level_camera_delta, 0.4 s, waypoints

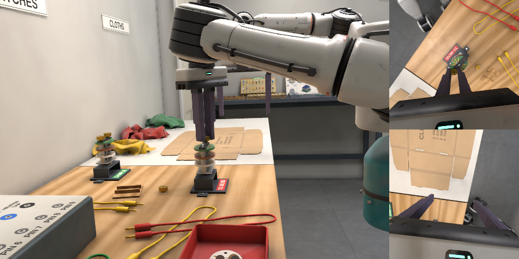R 144 142 1126, 0 100 0, 98 0 -18, 128. L 17 169 904, 0 100 0, -77 0 -64, 19. Base. Camera 294, -1 17 99, 100 6 0

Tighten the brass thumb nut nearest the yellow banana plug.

R500500500500500500501 L500500500500547500515 B500500500
